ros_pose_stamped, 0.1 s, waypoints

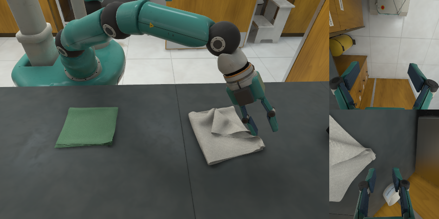R 633 -646 967, 50 -38 -78, 75 -27 61, 35. L 436 -53 1090, 0 0 -100, 0 100 0, 96. Camera 368 -983 1350, 5 73 -69, 100 -5 2
right_pose: {position: {x: 0.6335, y: -0.6461, z: 0.9669}, orientation: {x: 0.789, y: 0.518, z: 0.108, w: 0.314}}
right_gripper: {position: 0.0349}
left_pose: {position: {x: 0.4356, y: -0.0535, z: 1.0897}, orientation: {x: 0.000, y: -1.000, z: 0.001, w: 0.000}}
left_gripper: {position: 0.0960}

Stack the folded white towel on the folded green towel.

right_pose: {position: {x: 0.6180, y: -0.6416, z: 0.9699}, orientation: {x: 0.778, y: 0.551, z: 0.087, w: 0.289}}
right_gripper: {position: 0.0342}
left_pose: {position: {x: 0.4355, y: -0.0535, z: 1.0898}, orientation: {x: 0.000, y: -1.000, z: 0.001, w: 0.000}}
